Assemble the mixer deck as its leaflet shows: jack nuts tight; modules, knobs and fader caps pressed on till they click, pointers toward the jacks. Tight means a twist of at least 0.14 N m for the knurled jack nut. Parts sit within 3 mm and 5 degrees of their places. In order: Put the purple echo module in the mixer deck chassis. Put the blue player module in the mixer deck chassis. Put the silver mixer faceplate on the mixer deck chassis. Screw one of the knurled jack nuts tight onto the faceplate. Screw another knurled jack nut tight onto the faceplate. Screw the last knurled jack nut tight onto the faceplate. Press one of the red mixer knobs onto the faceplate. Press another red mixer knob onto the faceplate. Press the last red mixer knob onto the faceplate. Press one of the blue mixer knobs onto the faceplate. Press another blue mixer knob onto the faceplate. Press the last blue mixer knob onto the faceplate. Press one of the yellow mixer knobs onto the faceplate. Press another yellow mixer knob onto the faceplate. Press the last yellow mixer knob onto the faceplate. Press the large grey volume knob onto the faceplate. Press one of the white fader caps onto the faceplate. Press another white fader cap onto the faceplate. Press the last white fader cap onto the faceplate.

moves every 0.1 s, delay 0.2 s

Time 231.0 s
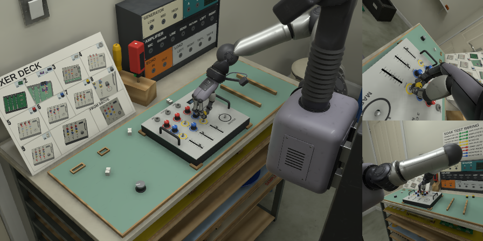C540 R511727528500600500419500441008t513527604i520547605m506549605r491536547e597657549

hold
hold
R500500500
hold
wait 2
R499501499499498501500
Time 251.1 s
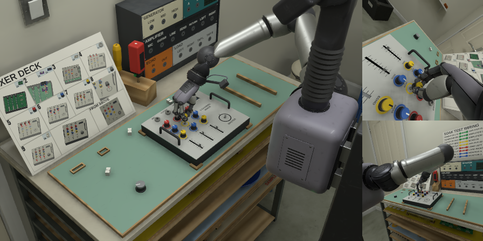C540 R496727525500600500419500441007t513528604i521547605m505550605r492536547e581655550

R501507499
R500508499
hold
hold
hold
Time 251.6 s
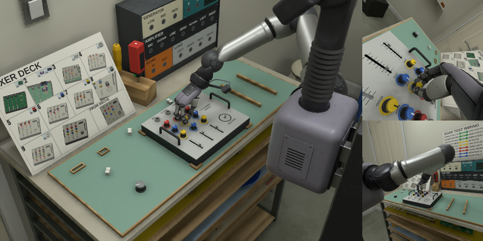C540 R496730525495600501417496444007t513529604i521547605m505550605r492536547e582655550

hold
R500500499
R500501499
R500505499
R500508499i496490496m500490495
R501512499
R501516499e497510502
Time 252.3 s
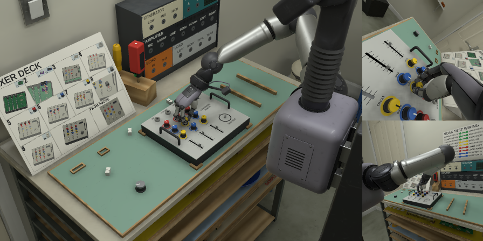C540 R496731525495600501417496444007t513528604i521546605m505550605r492536547e582656550

R501516500
R501513500i499491497m499492497
R501504501
R501497501
R500495501
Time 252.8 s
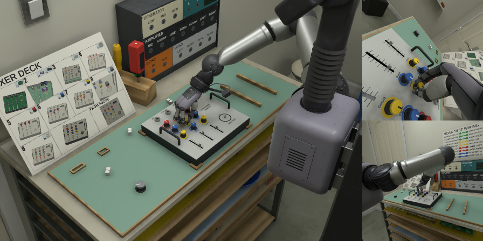C540 R496733525494600501417495444007t512528604i519545605m505549604r492536547e582657550

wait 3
R500498499t501513496i498493497m500493497
R500499499t500505499i499497499m500498499
R500496500t500499500i500501500m500501500
R500492500500499499500t500498500i500502500m500502500
R500485500500496497500t500497500i500503500m500503500
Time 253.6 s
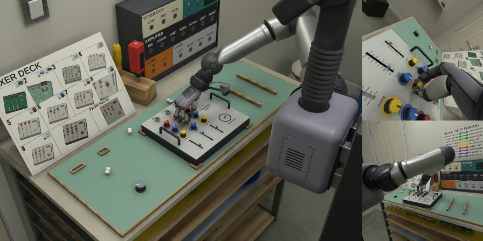C540 R496732525495600501417496444008t513528604i520547606m505550605r492536547e582657550

R499480499499492495500t500496500i500503500m500504500
R500480498500486495500t500494500i499511499m500507500r500499504
R502483497500481497500i499509499m500505500
R502489497500484499500i499506500r500499504
Rt500499500i500501500r500499504
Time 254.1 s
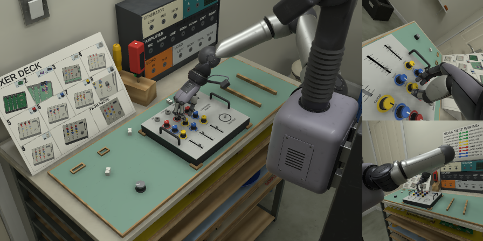C540 R497726525499600500422499438019t512523604i521553606m505556606r492536548e582656550

Rr500499504
Rr500499503
hold
R500499499r500500501
R497497493500499500500t500492500i500508500m500508500
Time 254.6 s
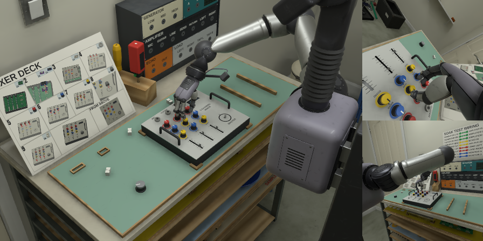C540 R497724525500600500431500428026t512520604i520559605m505559606r492534555e581657550

R491493483500496500500t500490500i500510500m500510500
R485491472500492500500
R481491464500488500500
R483493467500489500500
R489496478500492500500
R495498489
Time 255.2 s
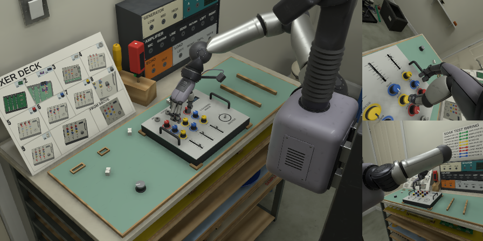C540 R493722518500600500436500423045t512511604i520568605m505568606r492534555e575655549

hold
hold
hold
R495500490500497500500
R489500479500492500500
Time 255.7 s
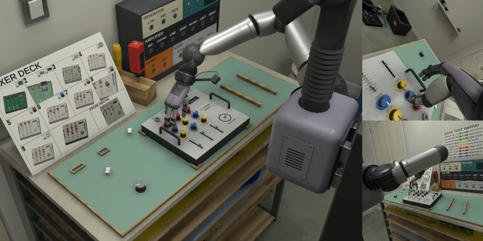C540 R490721513500600500442500419046t512510604i520569605m505569606r492534555e570654548

R478499461500484500500
R469499444500477500500e446506482
R462500429500471500500e431510471
R458502421500468500500e424515460
R456506418500467500500e423521449
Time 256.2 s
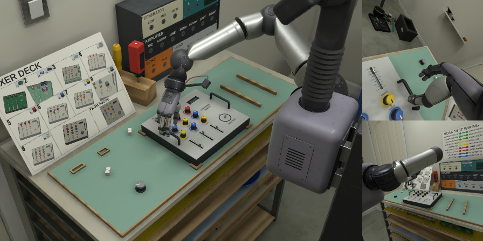C540 R485721503500600500454500411046t512510604i520569605m505569606r492534555e560654545

R457513419499467500500
R464524430499470501500
R473533445499475501500
R484533465500484501500
R492527482500492501500
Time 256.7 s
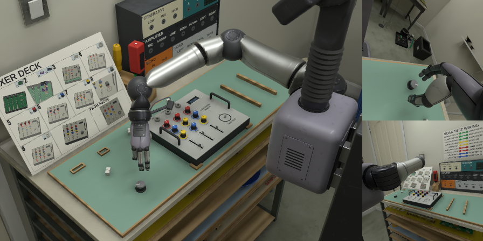C540 R467725472501600500498500400046t512510604i520569605m505569606r492534555e530663525

R497516493500497501500
hold
hold
hold
hold
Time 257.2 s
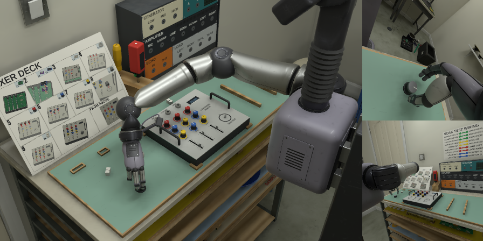C540 R463735463500600500512500401046t512510604i520569605m505569606r492534555e522671514

R501508499500497500500t500506500i500495500m500495500
R502516499500494500500
R502518499500494500500t500506500i500495500m500494500
R501513499t500504500i500495500m500494500
Rt500504500i500495500m500494500
Rt500504500i500495500m500494500
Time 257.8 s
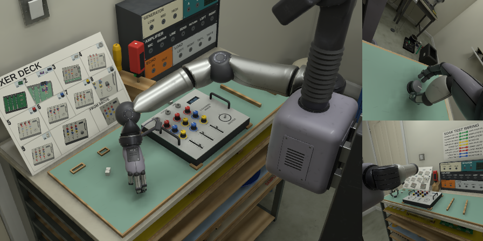C540 R463739463500600500517499402034t512516604i520563605m505563606r492534555e521674513

Rt500504500i500495500m500494500
Rt500504500i500495500m500494500
Rt500505500i500495500m500494499
Rt500499500i500495500m500499499
Rt500504499i500499500m500497499
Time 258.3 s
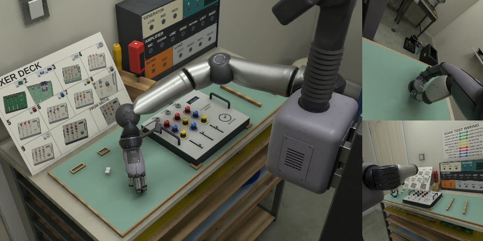C540 R463740463500600500518500402022t513520605i520556605m505555606r492534555e521675512

Rt501509498i499498499m500496498r500500499
Rt501513497i499497498m500494498r500500497
Rt501510498i499497499m500495498
R501495500t501513497i499495499m500493498
R502486501t501516496i499493498m500492497r500500498
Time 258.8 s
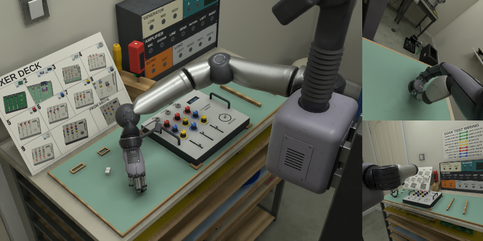C540 R463740463500600500518500402020t513521604i520555605m505554606r492534553e521675512

R507473506500502500500r500500498
R516459516501506500500t501517495i499491497m499490496r500500498
R527455529501512500500i499492498r500500498
R539458541500519500500t502518494r500500498e549462558
R548468549500524500500t502520493i498490497m500489495r500500498e562469562
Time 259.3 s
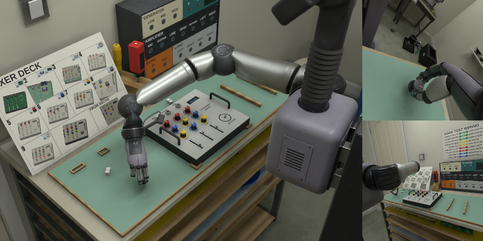C540 R466732466500600500515500401019t513522605i520554605m505553606r492534550e523670516

R553479554499526500500t502522493r500501498e571473558
R555487556500527499500i498489496e576479550
R556493557500527499500
R557497557500527499500r499501499
R557499557500527499500
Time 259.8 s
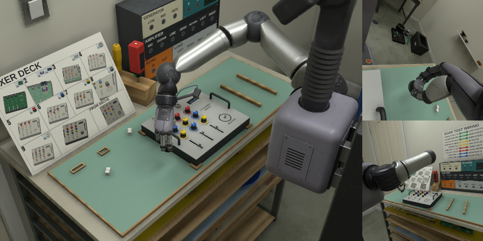C540 R485721487500600500481500402019t513522604i520554605m505553605r492535548e547656539

R556500557500526499500
R555500557500526499500
R555502557500527500500e594526502
R555504557500527500500e593542494
R552508553500525499500
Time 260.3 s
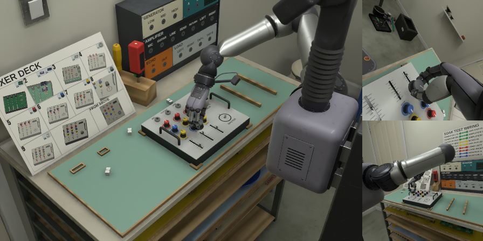C540 R508720511500600500446500416019t513522604i520554605m505553605r491536547e583655550

R547512548500523499500
R536515538501518498500
R524516525501512498500
R513513514
hold
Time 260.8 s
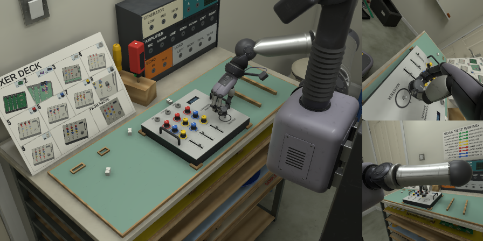C540 R527724530499600499422499438019t513522604i520554605m505553605r491536547e616673545

Rt501522493i499490497m500489496
hold
hold
hold
R498501501500499500500
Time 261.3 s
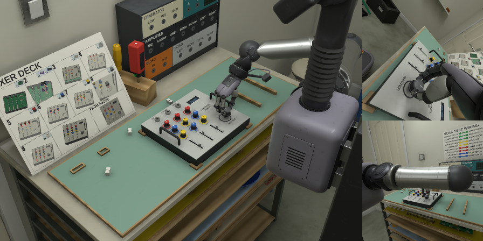C540 R529727533500600500420500440019t512522604i520554605m505554606r491536547e619676543

R497503501500499501500
R498505501
R499506500
R499507499
R499507499
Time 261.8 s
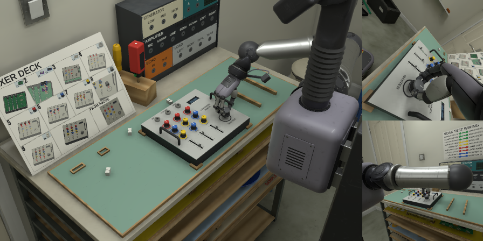C540 R529728533500600500420500439019t512522604i520554605m505554606r491536547e619676543

R499505499
hold
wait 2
R499501499
R500502499
R500505499500501500500
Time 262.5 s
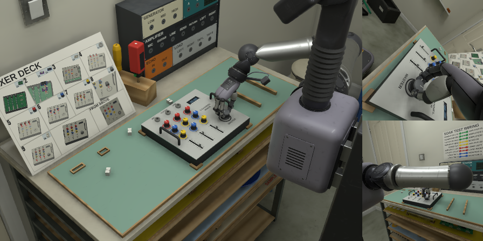C540 R529730533500600500420500439019t512522604i520554605m505554606r491536547e618675543

R500508499
R499512500
R499516500
R500516500
R499512500
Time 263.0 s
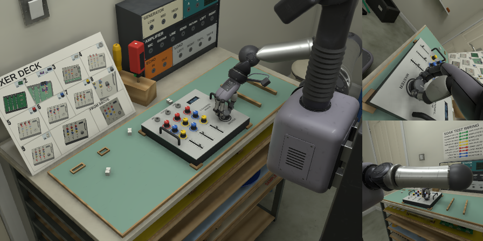C540 R529731533499600500420499440019t512522604i520554605m505553606r491536547e619676543

R499504500
R499496500
R499495500
hold
hold
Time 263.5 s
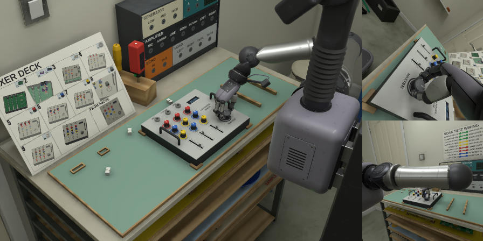C540 R529732533499600500420499440018t512522604i520553605m505553605r491536547e618676543

Rt502522493i498490497m500488495
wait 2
Rt501511497i499495498m499494497
Rt499500500i500499500m499500500
R498489499t500499500i500501500m500502500
R493479499t500498500i500503500m500503500
R474472497501504499500t500497500i500504500m500504500
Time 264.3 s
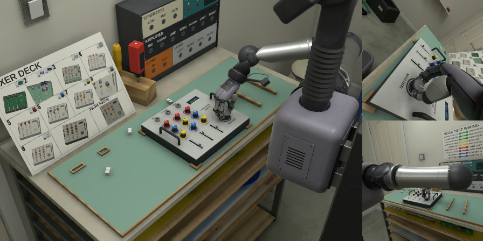C540 R529731533500600500420499440021t512520605i521555605m505554606r491536547e619676543

R452472494500508499500t500494500i500508500m500510500r500499502
R429480491500513499500t500495500i500507500m500509499r500498505
R415490489500517500500r501498505
R408497488500519500500r501499505
R406500487500520501500r500500504
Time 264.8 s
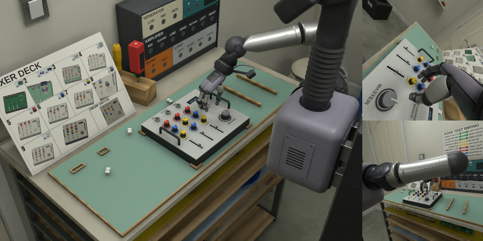C540 R513722532501600500415501448037t512514605i520563605m505564606r491534550e607665548

R405500486500520501500i499501500r500500503
R405501486501519502500e406482475
R406505487501519502500m500499500
R410513488501519502500
R426527490500518501500
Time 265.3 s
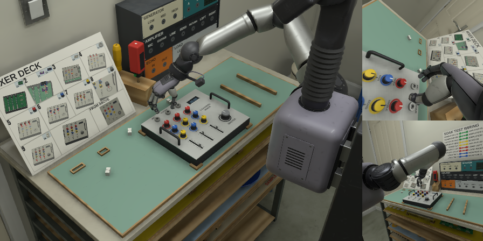C540 R476722527501600500404501472039t512514605i520564605m505565605r492534555e568649546

R446538492500515501500
R469539495500510501500
R485530498
R495518500
hold
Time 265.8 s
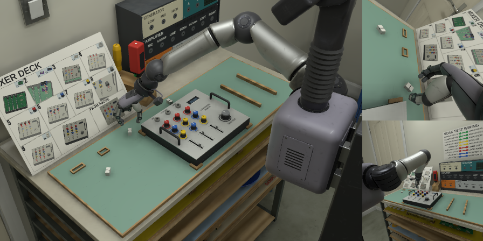C540 R451733524501600499400501493038t512513605i520565605m505564605r492534555e540654533

hold
R501501499
hold
hold
R501506499501502500500t500506500i500495500m500495500
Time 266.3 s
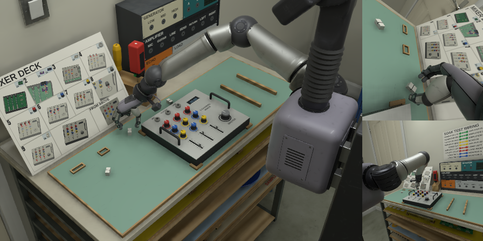C540 R450737524500600500400500494038t512513605i520565605m505564605r492534555e538656532

R501512498501503500500
R501514498t500506500i500495500m500495500
R501511498500502500500t500505500i500495500m500495500
Rt500505500i500495500m500495500
Rt500505500i500495500m500495500
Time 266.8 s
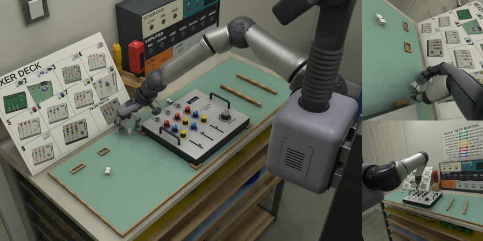C540 R450740524500600500400500496027t512519605i519559605m505559605r492534555e536656530

Rt500505500i500495500m500495500
Rt500506500i500495500m500495500
Rt500506500i500495500m500495500
Rt500506500i500494500m500495500
Rt500501500i500496500m500499500
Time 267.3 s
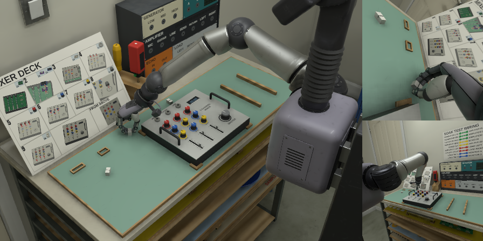C540 R450741524500600500400500497011t513527605i520551606m505551605r492534555e536656530

Rt501508497i500497498m500497498
Rt501515494i499495497m500494496r500500498
Rt502520492i499493497m500492496
R501494499t502518493i498492497r500500497
R502485499t502517494
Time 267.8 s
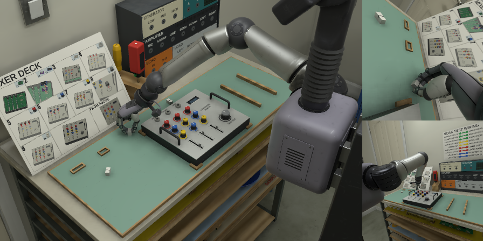C540 R450741524500600500400500497007t513530604i520550605m505550605r492534554e535656530

R510471497500497500500i498491497r500500498e516483509
R524457495500492500500r500500498e531475518
R543452491500485500500e549474528
R561458488500478500500r500500498
R574470485500473500500
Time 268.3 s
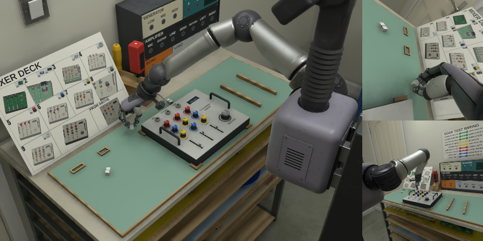C540 R454732523500600500400500492007t513530604i520550605m506550605r492534551e540652532

R581482483500470500500r500501498
R584492482500469500500
R586499481500469499500e576524526
R581505482500471499500
R573511484500474499500t501516494r500501499
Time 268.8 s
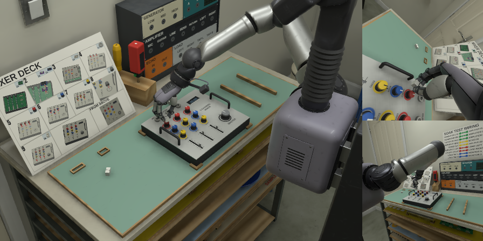C540 R484722518499600501410500457007t513530604i520550605m506550605r492535548e567648545

R556514487499479499500
R536516491499486499500
R519513494
R508509497
hold
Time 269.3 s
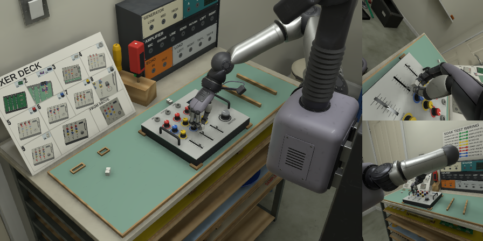C540 R508726513499600500426500432007t513530604i520550605m506550605r492536547e590657550

hold
hold
hold
R499501500500496500500
R499503500499493500500
R499505500499493500500
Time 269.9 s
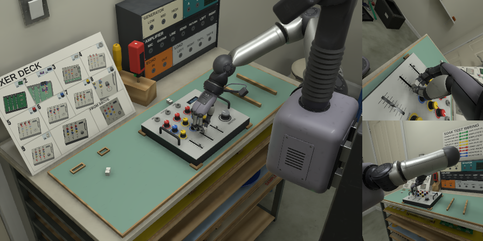C540 R510729512500600500428500431007t513530604i520550605m506550605r492536547e591659551

R499506500
R500506499
R500505499
hold
hold
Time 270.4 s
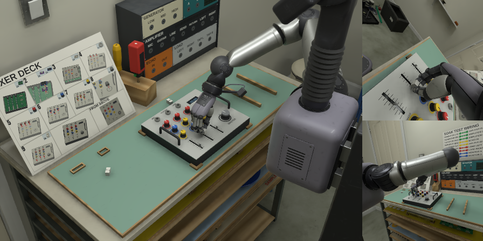C540 R510731513500600499433499426007t513530604i520550605m506550605r492536547e589660551

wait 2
R499500499
R499501499500501500500
R499505499
R500508499
R500509499
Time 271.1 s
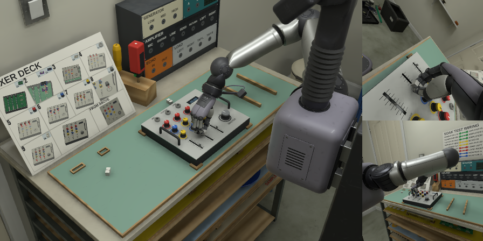C540 R510732513500600499432499426007t513530604i520550605m506550605r492536547e589660551

R500510499
R500510500
R500508500
R500501500
R500495500
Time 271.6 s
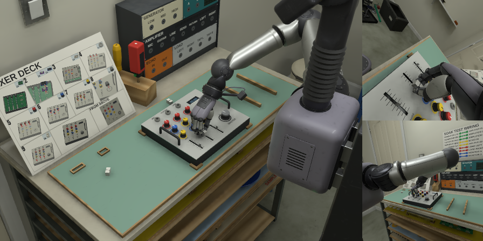C540 R510733512499600499432499427007t513529604i519549605m505549604r492536547e589660551

R500495500
hold
hold
R500497499
hold
hold
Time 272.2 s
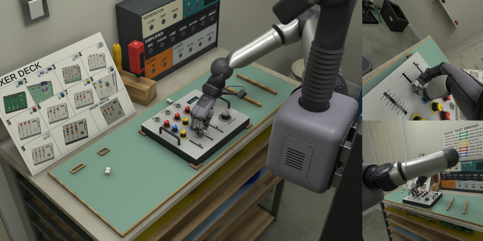C540 R510732513500600499432499427007t513530604i519549605m506549605r492536547e589660551

R499499499t501509497i499496498m500496498
R499498499t500499500i500499500m500499500
R498491502501500500500t500498500i500501500m500501500
R495482507t500498500i500503500m500503500
R487475524501501500500t500497500i500504500m500504500
R478474541501502500500t500493500i500508500m500508500r500499502
R469479557501504500500t500491500i500509500m500509500r500499504e487502501
R464486565500504500500r500499505e476503501
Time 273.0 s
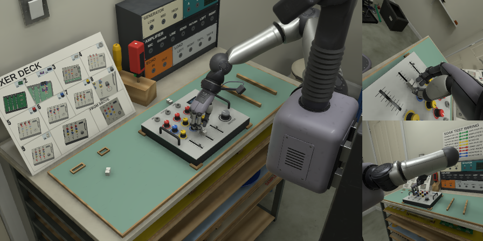C540 R508728515500600500432500427013t513527605i519553605m506553605r492536547e590659551

R461494570500505500500r500499505e468506501
R461499572500505500500r500499504e460509500
R461507571501505500500
R463516568501504500500
R469528557501504501500r500500501
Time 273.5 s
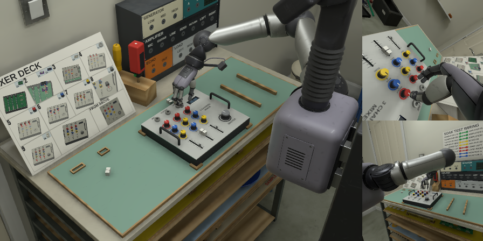C540 R494722541500600500428500431031t513518605i520561605m506561605r492534554e580660551

R476535543501503501500
R486533526
R493526513501502500500
R498515504501501500500
hold
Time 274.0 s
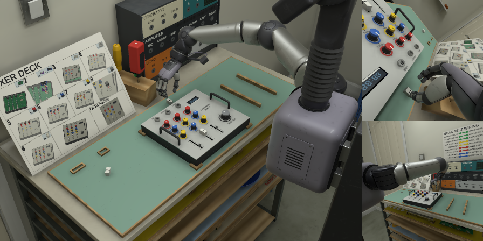C540 R483733564500600499425500434031t513518605i520561605m506561605r492533555e561669548

hold
R500500499
hold
hold
R501506498t500505500i500495500m499494500
R501513498500501500500
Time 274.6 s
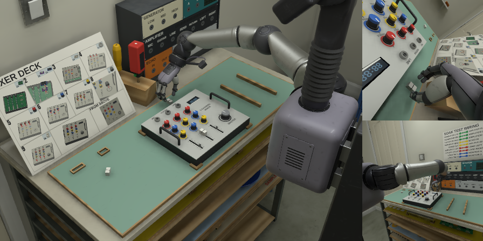C540 R482737565500600500424500435031t513518605i520561605m506561605r492533555e559672548

R501514498t500505500i500494500m500494500
R501511498t500505500i500494500m500494500
Rt500504500i500494500m500494500
Rt500505500i500494500m500494500
R500500499t500505500i500494500m500494500
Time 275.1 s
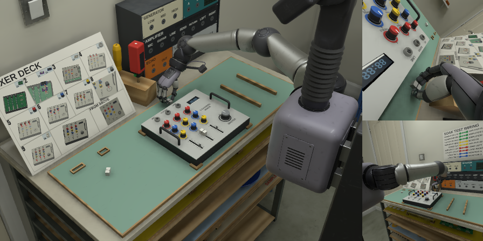C540 R482741565500600500424500435016t513524605i520554606m505553606r492533555e559674548

Rt500505500i500494500m500494500
Rt500501499i500496499m500498499
Rt500509497m500497497r500500499
Rt501516494i499494497m500494496r500500498
Rt502520493i498492497m499492496r500500497
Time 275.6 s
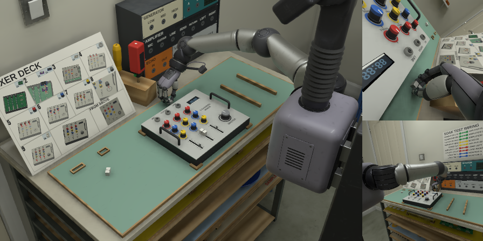C540 R482741565500600500424500435009t513526605i520548606m505548606r492533555e559674547

hold
Rt502518494i498492497r500500498
Rt502517494r500500498
R500497499i499491496m500491496r500500498
R501490498
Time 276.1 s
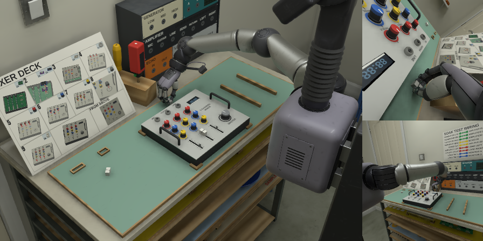C540 R482741565500600500424500435007t513529604i519548606m505548605r492534552e559674547

R503480496r500500498
R511464487
R520453475500499500500
R534453460500498500500r500501498
R544462448500497500500e563476508
